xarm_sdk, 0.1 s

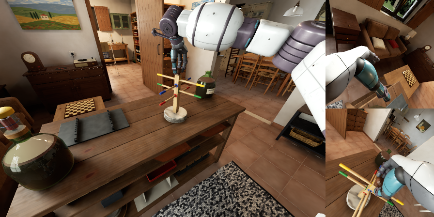R 835 -432 338, -1 0 -100, 46 -89 0, 40, tips 21 28 153, 34 88 155, 9 89 155. L 649 532 359, 78 -36 -51, -23 -92 31, 119, tips 21 14 152, 30 -130 154, 6 -130 154. Base. Camera 244 -39 524, 75 -37 -55, -44 -90 0
right.set_servo_cartesian([835.4, -432.2, 338.3, -179.7, 0.5, 27.1])
right.set_gripper_position(287)
right.move_thumb(21.1, 27.6, 153.4)
right.move_index(34.0, 87.7, 154.5)
right.move_middle(9.4, 88.8, 154.5)
left.set_servo_cartesian([648.9, 532.3, 358.5, 148.3, -53.4, 12.6])
left.set_gripper_position(850)
left.move_thumb(21.4, 13.5, 151.9)
left.move_index(29.9, -129.6, 153.6)
left.move_middle(5.8, -130.1, 154.5)
base.move(0.0, 0.0, 0.0)

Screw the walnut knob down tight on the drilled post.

right.set_servo_cartesian([835.4, -432.2, 344.8, -179.7, 0.5, 27.1])
right.set_gripper_position(323)
right.move_thumb(21.1, 24.5, 153.4)
right.move_index(34.0, 90.7, 154.5)
right.move_middle(9.3, 90.9, 154.5)
left.set_servo_cartesian([648.8, 532.6, 358.6, 148.3, -53.4, 12.6])
left.move_index(29.9, -129.5, 153.6)
left.move_middle(5.8, -130.0, 154.5)
base.move(0.0, -0.1, 0.0)
